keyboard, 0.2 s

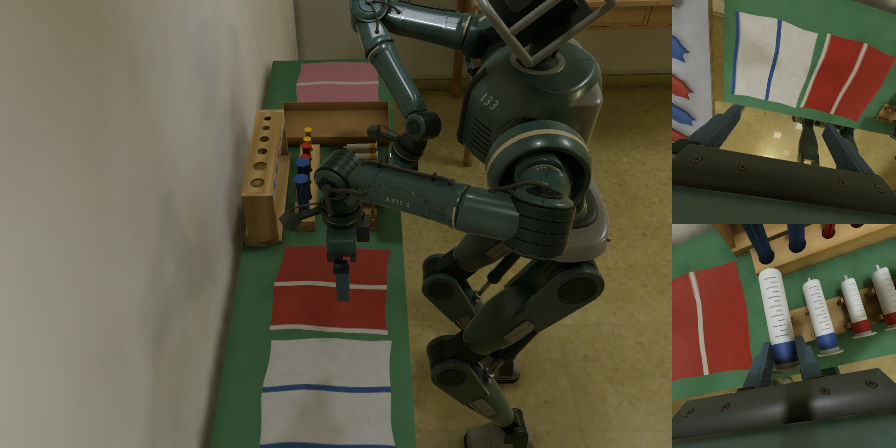R 52 1093 1238, -48 88 -2, 7 6 100, 30. L -23 893 817, 0 100 0, 3 0 100, 110. Base. Camera 1195, -3 69 72, 100 4 0

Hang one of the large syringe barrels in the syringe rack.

R> a4 r24 k5 e5 l2 x5
